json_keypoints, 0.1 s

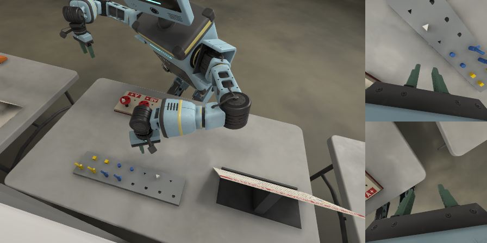R 400 -390 184, 0 -1 -100, 16 -99 1, 59. L 514 304 102, 1 1 -100, 87 -50 0, 30. Base. Camera 696 654 788, -46 -41 -79, -72 70 6
{"right": {"points": [400.6, -388.9, 303.6, 394.0, -350.4, 183.4, 406.7, -428.8, 183.8]}, "left": {"points": [513.0, 302.8, 222.2, 535.7, 291.0, 102.3, 492.3, 316.1, 102.2]}, "base": [0.0, 0.0, 0.000]}

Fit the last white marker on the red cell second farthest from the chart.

{"right": {"points": [400.5, -388.9, 303.4, 393.8, -350.4, 183.1, 406.5, -428.9, 183.6]}, "left": {"points": [528.5, 358.5, 202.2, 551.3, 347.0, 82.3, 507.7, 371.7, 82.1]}, "base": [-0.1, 0.1, 0.000]}
